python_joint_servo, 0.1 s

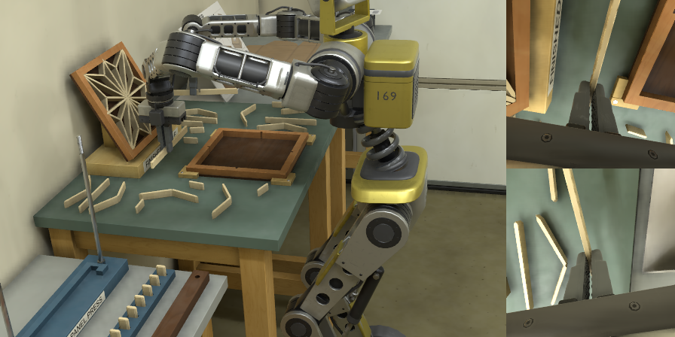R joints 82 44 -78 66 -106 89 9, 578 -350 64, 12 -10 -99, 19 -97 12, 5. L joints 111 14 -125 81 -63 67 145, 495 71 64, 0 0 -100, -100 0 0, 5. Torso joints 372. Base. Camera -248 1648 815, 28 -86 -43, -96 -28 -6
right.servo_j([1.425, 0.765, -1.360, 1.149, -1.851, 1.547, 0.166])
right.gripper.move(0.005)
left.servo_j([1.937, 0.249, -2.175, 1.418, -1.102, 1.161, 2.528])
left.gripper.move(0.005)
torso.move(0.372)
base.move(0.000, 0.000, 0.000)

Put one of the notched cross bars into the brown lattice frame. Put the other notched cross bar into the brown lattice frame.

right.servo_j([1.436, 0.796, -1.354, 1.252, -1.839, 1.576, 0.176])
right.gripper.move(0.000)
left.servo_j([1.945, 0.255, -2.171, 1.423, -1.099, 1.168, 2.521])
left.gripper.move(0.000)
